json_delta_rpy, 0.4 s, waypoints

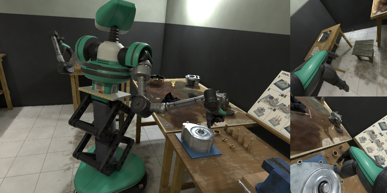R 33 -661 103, 6 -1 -100, 97 -24 6, 4, tips 16 34 124, 16 61 125, 7 44 74, -10 41 66, -22 40 60. L 241 677 226, 0 0 -100, -100 0 0, 96, tips 15 12 123, 21 -106 124, 4 -106 125, -13 -107 122, -28 -104 102. Base. Camera -838 -746 581, 81 44 -39, 50 -86 6

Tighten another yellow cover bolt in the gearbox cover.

{"right": {"position": {"x": 0.1, "y": 0.1, "z": 0.0}, "grip": 0.00, "thumb": {"thumb_x": -12.4, "thumb_y": 3.3, "thumb_z": 0.1}, "index": {"index_x": 12.0, "index_y": -3.1, "index_z": 0.1}, "middle": {"middle_x": 0.0, "middle_y": 0.0, "middle_z": -0.8}, "ring": {"ring_x": 0.0, "ring_y": 0.0, "ring_z": -0.3}, "little": {"little_x": 0.1, "little_y": 0.0, "little_z": 0.0}}, "base": {"forward": 0.1, "left": 0.1, "turn_left": 0.0}}
